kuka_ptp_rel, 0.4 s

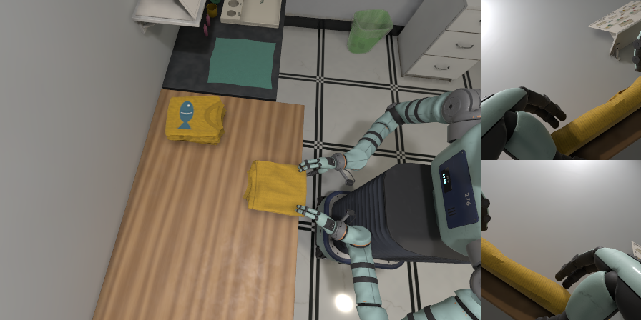R joints 14 32 -44 119 -56 -45 109, 480 -79 16, 79 34 -51, 54 0 84, 49, tips 13 8 104, 18 71 105, 3 70 105. L joints 47 46 -81 119 -35 -87 141, 481 64 17, 79 -34 -51, -54 0 -84, 50, tips 13 -8 104, 18 -71 105, 3 -71 105. Torso joints 178. Base. Camera 674 240 901, 5 -35 -93, -99 -13 0

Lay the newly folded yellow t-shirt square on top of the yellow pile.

R: PTP_REL {A1 0.37, A2 -0.45, A3 -0.54, A4 -3.27, A5 -3.83, A6 0.71, A7 4.07}
L: PTP_REL {A1 -0.56, A2 -1.20, A3 -0.39, A4 -3.23, A5 -1.90, A6 1.01, A7 1.69}
L: GRIP(50.3)
